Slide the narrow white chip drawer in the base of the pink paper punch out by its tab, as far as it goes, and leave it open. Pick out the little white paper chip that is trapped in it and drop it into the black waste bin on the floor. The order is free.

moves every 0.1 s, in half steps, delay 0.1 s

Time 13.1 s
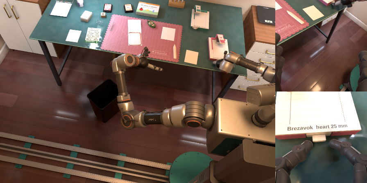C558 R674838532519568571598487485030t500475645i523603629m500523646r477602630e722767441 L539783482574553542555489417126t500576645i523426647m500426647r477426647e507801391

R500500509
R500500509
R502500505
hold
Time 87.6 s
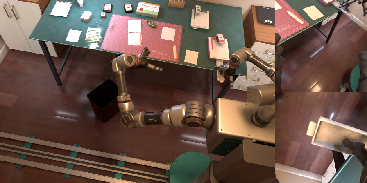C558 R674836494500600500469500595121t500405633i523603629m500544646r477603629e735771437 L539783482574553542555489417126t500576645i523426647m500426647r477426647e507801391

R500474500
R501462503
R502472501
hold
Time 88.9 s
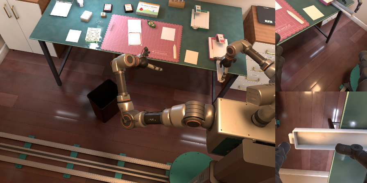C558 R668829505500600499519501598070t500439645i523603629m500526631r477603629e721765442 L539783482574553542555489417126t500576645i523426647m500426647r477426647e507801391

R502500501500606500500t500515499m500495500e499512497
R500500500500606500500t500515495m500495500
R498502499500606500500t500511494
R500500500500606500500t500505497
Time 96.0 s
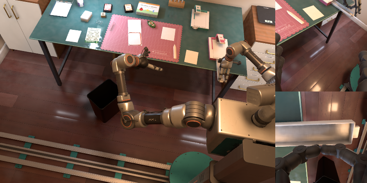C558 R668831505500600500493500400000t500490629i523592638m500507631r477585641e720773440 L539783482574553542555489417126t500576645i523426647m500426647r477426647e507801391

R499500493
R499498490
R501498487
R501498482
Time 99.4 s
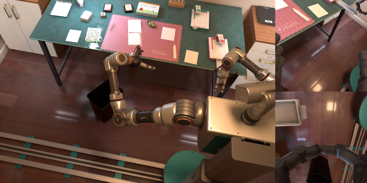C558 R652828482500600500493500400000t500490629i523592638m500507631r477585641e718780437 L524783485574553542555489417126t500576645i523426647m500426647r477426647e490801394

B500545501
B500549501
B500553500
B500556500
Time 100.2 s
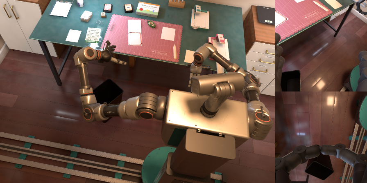C558 R605828491500600500493500400000t500490629i523592638m500507631r477585641e669780445 L477783493574553542555489417126t500576645i523426647m500426647r477426647e442801403

B501569501
B500571500
B500572500
B500573500
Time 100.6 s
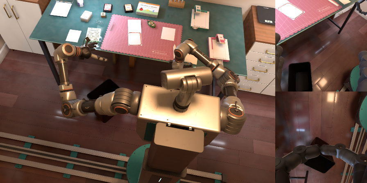C558 R574828496500600500493500400000t500490629i523592638m500507631r477585641e638780451 L447783498573553542555489417126t500576645i523426647m500426647r477426647e411801408

B500573501
B500573501
B501572500
B501572500
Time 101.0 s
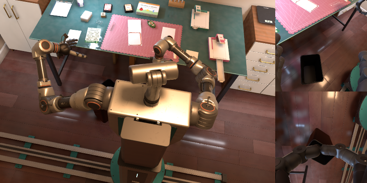C558 R542828502500600500493500400000t500490629i523592638m500507631r477585641e606780457 L414783504573553542555489418126t500576645i523426647m500426647r477426647e379801414

B500571500
B500569500
B500567501
B500564501
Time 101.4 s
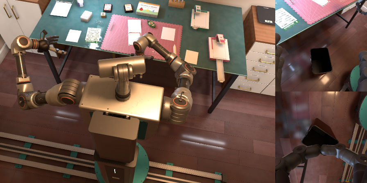C558 R511828507500600500493500400000t500490629i523592638m500507631r477585641e576780462 L383783509573553542555489418126t500576645i523426647m500426647r477426647e348801419

B501562500
B501559500
B500556500
B500552500
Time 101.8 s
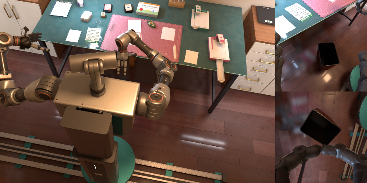C558 R484828512500600499493500400000t500490629i523592638m500507631r477585641e550780467 L357783514573553542556489418126t500576645i523426647m500426647r477426647e322801423

R501500498 B500548500
B500544501
B501539501
B501535500
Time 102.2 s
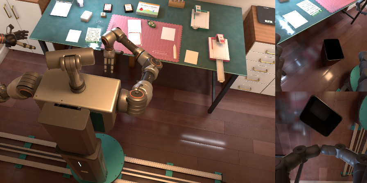C558 R463828516500600500494500400000t500490629i523592638m500507631r477585641e530780471 L336783517573553542556489418126t500576645i523426647m500426647r477426647e303801427

B500530500
B500525500
B500520500
B500515500
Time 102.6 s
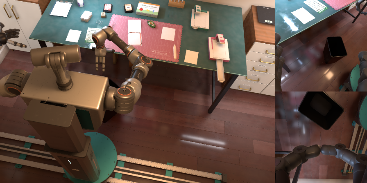C558 R451828518500600500494500400000t500490629i523592638m500507631r477585641e519780473 L323783520573553542556489418126t500576645i523426647m500426647r477426647e291801429

B500510500
hold
hold
hold
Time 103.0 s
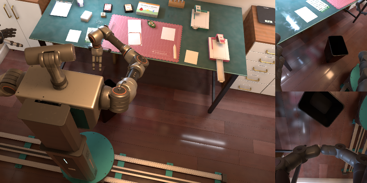C558 R447828519500600500494500400000t500490629i523592638m500507631r477585641e516780473 L320783520573553542556489418126t500576645i523426647m500426647r477426647e289801429

hold
hold
hold
R500502500 L500502500
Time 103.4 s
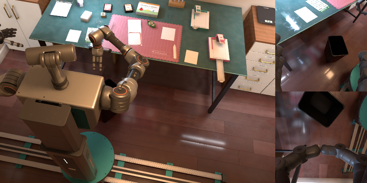C558 R448828519500600500494500400000t500490629i523592638m500507631r477585641e516780473 L320783520573553542556489418126t500576645i523426647m500426647r477426647e289801429

R500508500e500508500 L500508500e500508500
R500516500e500516500 L500514500e500516500
R500520500e500522500 L500520500e500522500
R500526500e500526500 L500526500e500526500
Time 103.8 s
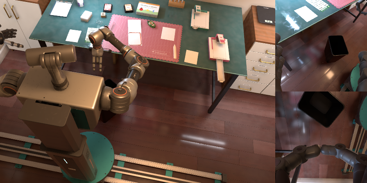C558 R448830519500600500494500400000t500490629i523592638m500507631r477585641e516784473 L320785520573553542556489418126t500576645i523426647m500426647r477426647e289804429

R500534500e500534500 L500534500e500534500
R500538500e500538500 L500540500e500538500
R500544500e500540500 L500544500e501542498
R500550500e501544498 L500548500e502544497
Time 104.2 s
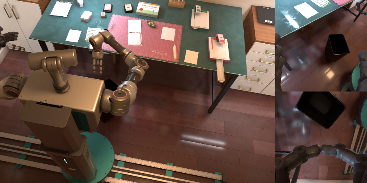C558 R448838519500600500494500400000t500490629i523592638m500507631r477585641e516792473 L320794520573553542556489418126t500576645i523426647m500426647r477426647e289812429

R500546500e501544498 L500546500e501544498
R500542500e500542500 L500542500e500542500
R500542500e500542500 L500542500e500542500
R500540500e500542500 L500542500e500542500
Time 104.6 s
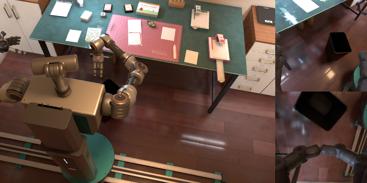C558 R448849519500600500494500400000t500490629i523592638m500507631r477585641e516801473 L320804520573553542556489418126t500576645i523426647m500426647r477426647e289822429

R500542500e500542500 L500544500e500542500
R500544500e500542500 L500544500e500542500
R500544500e500542500 L500542500e500542500
R502540501e500540500 L500538500e499540502
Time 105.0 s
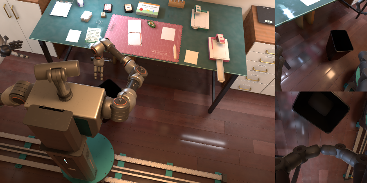C558 R448858519500600500494500400000t500490629i523592638m500507631r477585641e516811473 L320813520573553542556489418126t500576645i523426647m500426647r477426647e289831428

R500540500e500540500 L500540500e500540500
R500538500e500540500 L500540500e500540500
R500538500e500540500 L500540500e500540500
R500538500e500540500 L500538500e499538502
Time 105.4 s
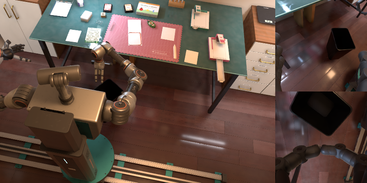C558 R448867519500600500494500400000t500490629i523592638m500507631r477585641e516820473 L320822520573553542556489418126t500576645i523426647m500426647r477426647e289840428

R500542500e500540500 L500540500e500540500
R500542500e500540500 L500542500e500540500
R500540500e500540500 L500540500e500540500
R500538500e500540500 L500538500e500540500
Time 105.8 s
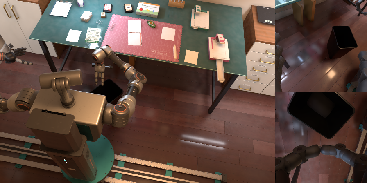C558 R448876519500600500494500400000t500490629i523592638m500507631r477585641e516829473 L320831520573553542556489418126t500576645i523426647m500426647r477426647e289849428

R500538500e500540500 L500538500e499540502
R500542500e500542500 L500542500e500542500
R500542500e500542500 L500542500e500542500
R500542500e500542500 L500542500e500542500
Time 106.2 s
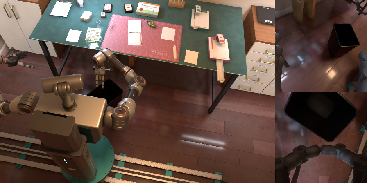C558 R448885519500600500494500400000t500490629i523592638m500507631r477585641e516838473 L320840520573553542556489418126t500576645i523426647m500426647r477426647e290858429

R500540500e500540500 L500540500e500540500
R500538500e500538500 L500538500e500538500
R500536500e500538500 L500538500e500538500
R500540500e500540500 L500540500e500540500
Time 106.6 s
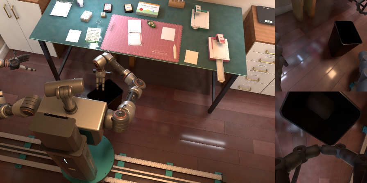C558 R448894519500600500494500400000t500490629i523592638m500507631r477585641e516847473 L320849520573553542556489418126t500576645i523426647m500426647r477426647e290867429

R500542500e500540500 L500542500e500540500
R500540500e500538500 L500538500e500538500
R500538500e500538500 L500538500e500538500
R500538500e500540500 L500538500e500538500
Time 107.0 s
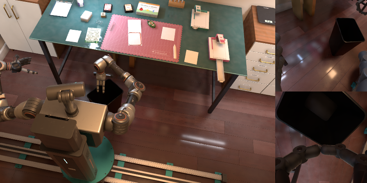C558 R448903519500600500494500400000t500490629i523592638m500507631r477585641e516855473 L320858520573553542556489418126t500576645i523426647m500426647r477426647e290876428

R500538500e500540500 L500540500e500538500
R500536500e499538502 L500538500e499538502
R500540500e500540500 L500540500e500540500
R500542500e500540500 L500540500e500540500
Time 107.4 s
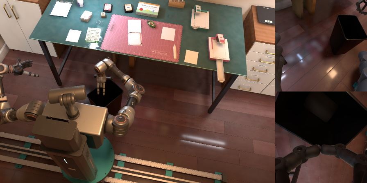C558 R448911519500600500494500400000t500490629i523592638m500507631r477585641e516864473 L320867520573553542556489418126t500576645i523426647m500426647r477426647e289884428

R500540500e500540500 L500540500e500540500
R499540502e500540500 L500540500e500540500
R500540500e500540500 L500540500e500540500
R500536500e500538500 L500536500e499538502
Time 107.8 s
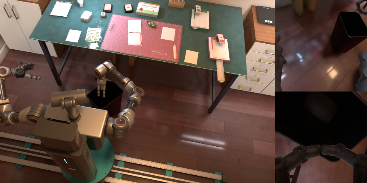C558 R448920519500600500494500400000t500490629i523592638m500507631r477585641e516873473 L320876520573553542556489418126t500576645i523426647m500426647r477426647e289893428

R500532500e501536503 L500530500e498536503
R500526500e501532503 L500524500e495530504
R500518500e500522500 L500520500e496522502
R500512500e500512500 L500512500e500512500
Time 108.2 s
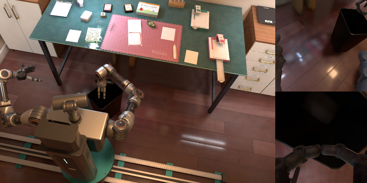C558 R448927519500600500494500400000t500490629i523592638m500507631r477585641e516880473 L320882520573553542556489418126t500576645i523426647m500426647r477426647e289900429

L500506500
hold
hold
hold
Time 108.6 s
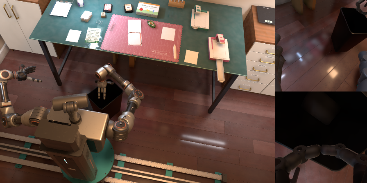C558 R448928519500600500494500400000t500490629i523592638m500507631r477585641e516880473 L320883520573553542556489418126t500576645i523426647m500426647r477426647e289900429

Rt500496504i500501499m500502503r500503498
Rt500475514i500506495m500525514r500510494
Rt500455516i500508494m500547516r500513491
Rt500457511i500509492m500544511r500512492
Rt500469504m500531503r500510493
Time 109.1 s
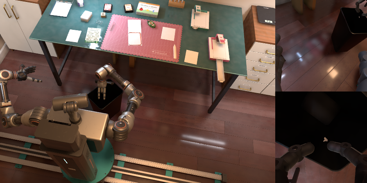C558 R448928519500600500494500400055t500464644i523598633m500536646r477595635e516880473 L320883520573553542556489418126t500576645i523426647m500426647r477426647e289900429

hold
Rt500493499i500502498
hold
hold
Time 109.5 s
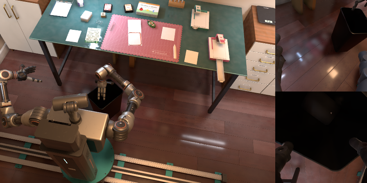C558 R448928519500600500494500400098t500441645i523602629m500557647r477601631e516880473 L320883520573553542556489418126t500576645i523426647m500426647r477426647e289900429

Rm500501500r500502498
R501494498502500501500
R504478493508500502500
R505458487516500504500
R506438481523500508500
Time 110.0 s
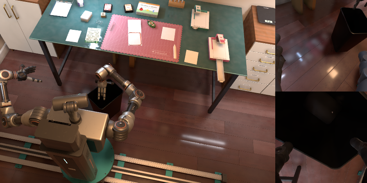C558 R448923517498600506493506400099t500441645i523602629m500558647r477601631e520879472 L320883520573553542556489418126t500576645i523426647m500426647r477426647e289900429

R508424477528500511500
R508420477529500510500
R507420476529500510500
R508422474528500511500
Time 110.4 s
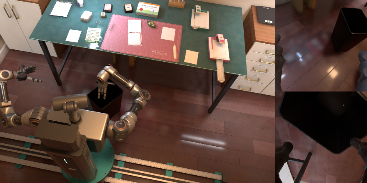C558 R450905513491595529492528404099t500441645i523602629m500558647r477601631e530874470 L320883520573553542556489418126t500576645i523426647m500426647r477426647e289901429

R509422475528500511500
R508422477529500510500
R507428479526500508500
R507444483519500506500
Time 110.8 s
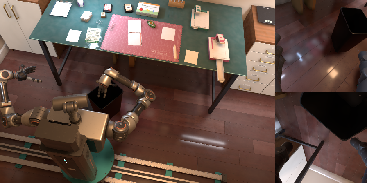C558 R452888508484586549489548413099t500441645i523602629m500558647r477601631e537869468 L320883520573553542556489418126t500576645i523426647m500426647r477426647e289901429

R504464489513498505500
R500482496
hold
hold
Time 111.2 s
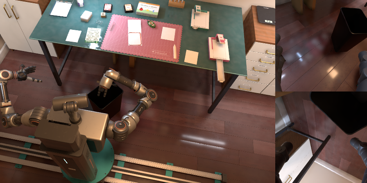C558 R452883506481582554489552416099t500441645i523602629m500558647r477601631e539867467 L320883520573553542556489418126t500576645i523426647m500426647r477426647e289901429

hold
hold
hold
hold
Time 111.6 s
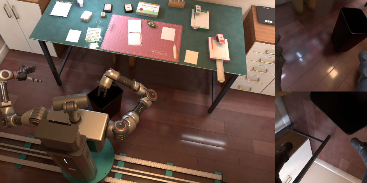C558 R452883506481582554489552416099t500441645i523602629m500558647r477601631e539867467 L320883520573553542556489418126t500576645i523426647m500426647r477426647e289900429

hold
hold
hold
hold
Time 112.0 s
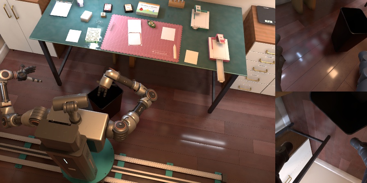C558 R452883506481582554489552416099t500441645i523602629m500558647r477601631e539867467 L320883520573553542556489418126t500576645i523426647m500426647r477426647e289900429

done
